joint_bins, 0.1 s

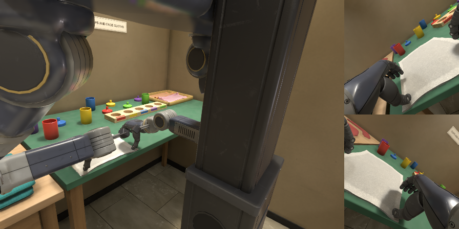R joints 9 -33 -12 123 -6 -32 1, 387 -163 30, 38 3 -92, 93 -1 38, 58, tips 15 10 124, 21 83 126, 4 83 125, -13 84 122, -28 85 109. L joints 47 40 -129 115 -29 -85 92, 390 41 30, 38 -5 -93, -93 1 -38, 58, tips 15 -10 124, 21 -84 125, 4 -83 125, -13 -84 122, -28 -86 109. Torso joints 574. Base. Camera -198 297 417, 58 -74 -33, -77 -63 7

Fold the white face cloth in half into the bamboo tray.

128 128 128 128 128 128 128 175 128 128 128 128 128 128 128 128 128 128 128 128 128 128 128 128 128 128 128 128 128 128 176 128 128 128 128 128 128 128 128 128 128 128 128 128 128 128 128 128 128 128
